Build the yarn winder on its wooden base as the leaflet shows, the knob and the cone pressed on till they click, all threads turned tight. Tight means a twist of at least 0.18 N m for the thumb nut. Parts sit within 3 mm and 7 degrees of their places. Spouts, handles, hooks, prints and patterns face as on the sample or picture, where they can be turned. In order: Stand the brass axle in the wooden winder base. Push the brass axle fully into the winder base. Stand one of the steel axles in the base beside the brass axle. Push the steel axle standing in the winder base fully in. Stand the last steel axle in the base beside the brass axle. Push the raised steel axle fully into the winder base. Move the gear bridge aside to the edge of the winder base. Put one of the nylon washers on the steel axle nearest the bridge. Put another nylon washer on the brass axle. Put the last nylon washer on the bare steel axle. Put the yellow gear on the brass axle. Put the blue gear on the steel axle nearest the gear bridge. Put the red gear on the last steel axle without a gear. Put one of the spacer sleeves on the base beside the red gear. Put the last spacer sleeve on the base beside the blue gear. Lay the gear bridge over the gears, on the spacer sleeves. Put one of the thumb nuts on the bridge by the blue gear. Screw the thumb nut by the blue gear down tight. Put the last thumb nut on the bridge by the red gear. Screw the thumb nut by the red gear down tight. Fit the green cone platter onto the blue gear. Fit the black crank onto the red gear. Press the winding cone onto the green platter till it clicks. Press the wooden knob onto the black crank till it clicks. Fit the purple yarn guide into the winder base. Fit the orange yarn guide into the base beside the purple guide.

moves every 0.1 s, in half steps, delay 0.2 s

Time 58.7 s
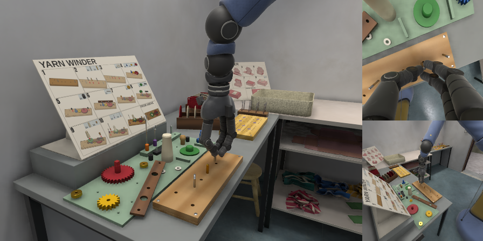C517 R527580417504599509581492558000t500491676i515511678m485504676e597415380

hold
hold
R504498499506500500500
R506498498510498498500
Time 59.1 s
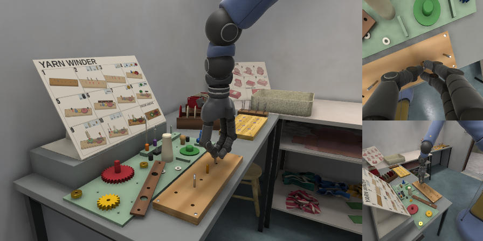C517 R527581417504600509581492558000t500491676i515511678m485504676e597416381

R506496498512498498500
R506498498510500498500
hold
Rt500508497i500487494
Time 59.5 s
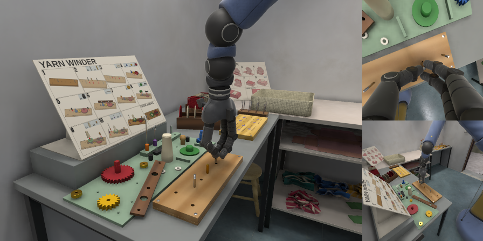C517 R528581418505599515580487558000t500491676i515511678m485504676e596415380

hold
hold
R501496497501500502500
R501496497498500505500
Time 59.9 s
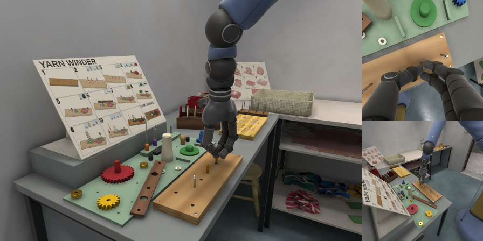C517 R528581418505598517581486558000t500490676i515510678m485504676e595415380

R501498497494498507500
R501500497493498505500
R502500499
R501500497
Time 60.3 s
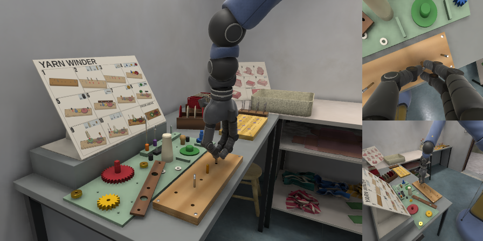C517 R528581418502599515581489558000t500490676i515510678m485504676e599416380

R501500497
R501500497
R501500497
R501500497
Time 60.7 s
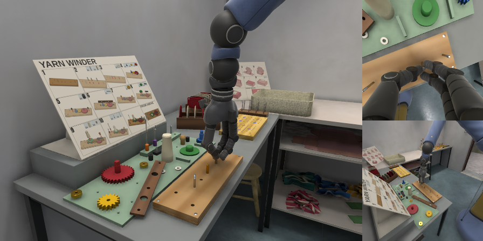C517 R528582418502599513581491559000t500490676i515510678m485504676e600416381

R501502497
hold
R501496497
hold
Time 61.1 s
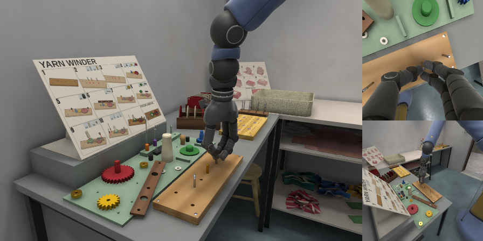C517 R528582418501599514581491559000t500490676i515510678m485504676e600417381

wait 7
R501500497
hold
R502502499
hold
R501496497
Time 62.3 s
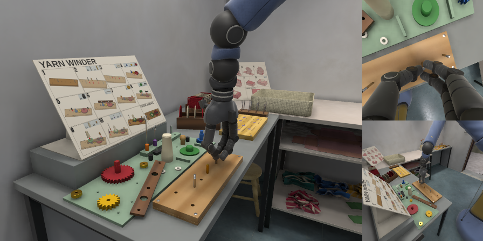C517 R528582418502599514581491559000t500490676i515510678m485504675e600417381

hold
R501498497
hold
hold
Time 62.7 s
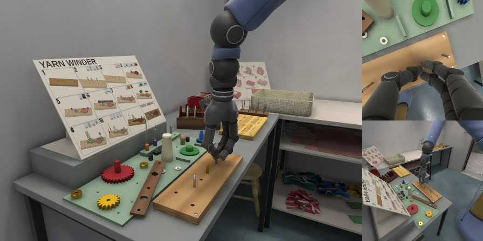C517 R528582418502599513581491559000t500490676i515510678m485504675e600417381

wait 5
R499500498
R499502498
R501502497
hold
hold
hold
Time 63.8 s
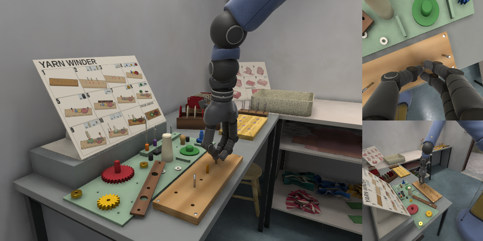C517 R528583418502599514581491559000t500490676i515510678m485504675e600417381

R501498497t500506497i500491496m500498499
Rt500502499i500497499m500499500
Rt500499500i500501500m500501500
Rt500498500i500502500m500502500
Rt500497500i500503500m500504500
Rt500496500i500504500m500505500
Rt500493500i500505500m500508501
Rt500495500i500503500m500508502
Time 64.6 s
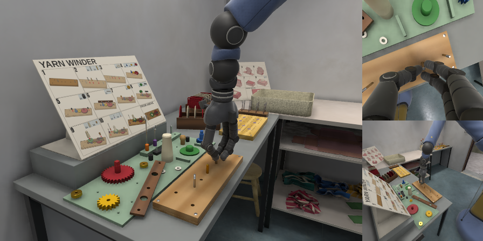C517 R528583418502599513581491559000t500487676i515513678m485507676e600417381

Rm500506502
Rm500504501
R501494497m500502501
R501482497
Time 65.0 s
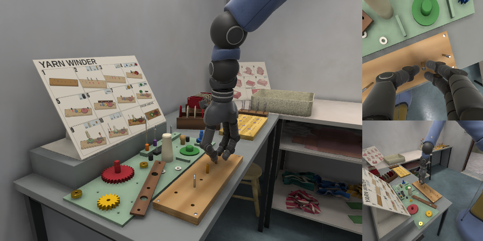C517 R528583418502599513581491559011t500482676i515517678m485515677e600417381

R501468497
R501460497493500505500
R502460499488500507500
R505470507487500510500
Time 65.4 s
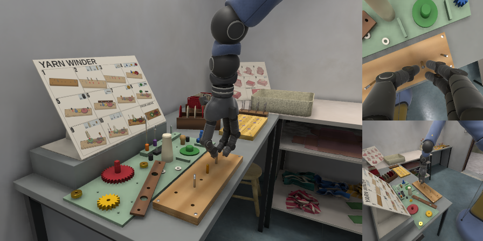C517 R528579417501599513581491559012t500482676i515517678m485517678e601415379

R509484512484500508500
R514494520482498509500
R518502525481498512500
R514508520487500510500
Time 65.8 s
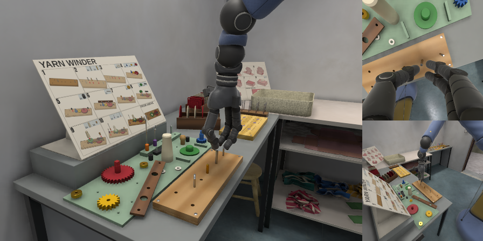C517 R529574419495600502581503559012t500482676i515517678m485517678e610415377

R509512512491500505500
hold
hold
hold
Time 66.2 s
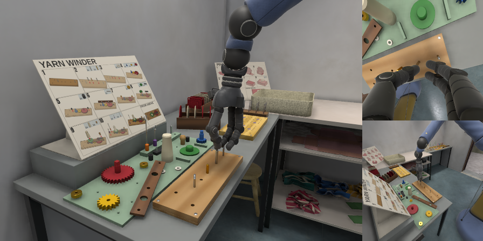C517 R532576423489599492580513559012t500482676i515517678m485517678e616421380

hold
R501502497
R501506497
R501508497t500499501
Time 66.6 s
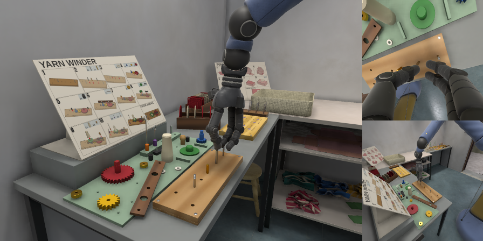C517 R532576423489599493580513559012t500482676i515517678m485517678e616421380

R501512497
R501514497
R501514497
R503516497
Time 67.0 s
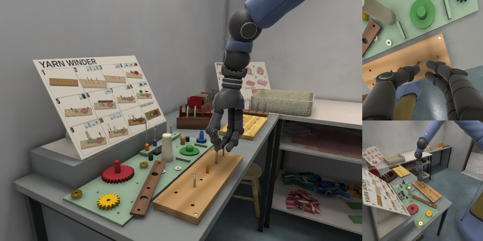C517 R532577423489599493580513559012t500482676i515517678m485517678e616422381

R503518497t500498502
R503518497
R500516496
R502516495
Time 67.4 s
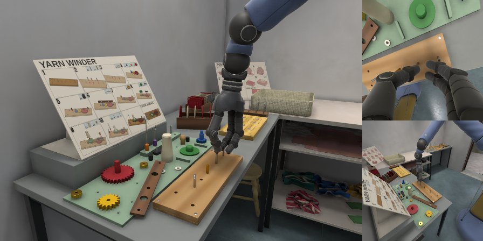C517 R532579424488599492580514559012t500482676i515517678m485517678e616423382

Rt500497502
hold
Rt500496502
R503514497
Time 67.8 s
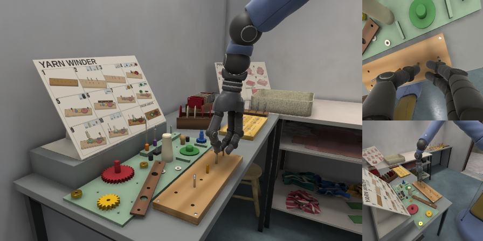C517 R532579423488599492580514559011t500483676i515517678m485517678e616424382

R501506497
R501500497t500496503
R500498496
R500496496
R497482499501498497500
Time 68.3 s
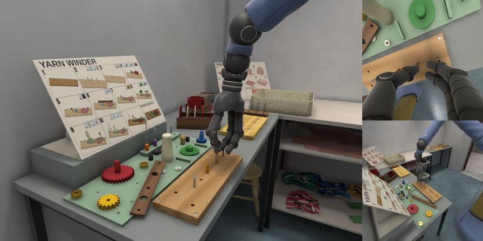C517 R532579424488599492580514559013t500481677i515517678m485517678e616424382

R493466509501496497500t500498500
R478454532504492499500t500501499
R462454558506488498500t500502498
R452468576507484495500t500502498
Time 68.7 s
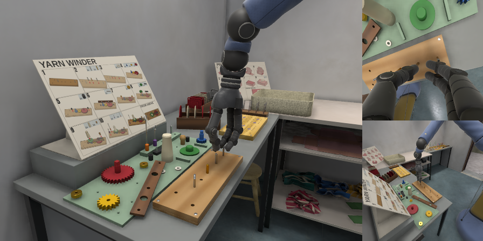C517 R531576425490599492579513560015t500479679i515517678m485517678e615421381

R445482586507482495500e402504525
R442490589509480495500t500501500
R444492588509478496500
R444492588512476498500
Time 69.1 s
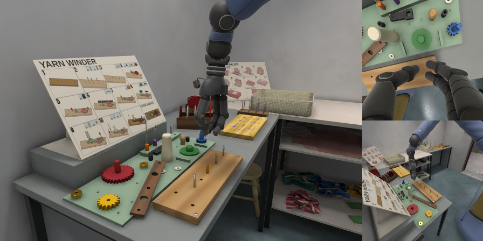C517 R521570440493600495572508568013t500481676i515517678m485517678e600419383

R446490588512476498500
R446490588512478498500
R444492588512478498500
R444496588510478498500
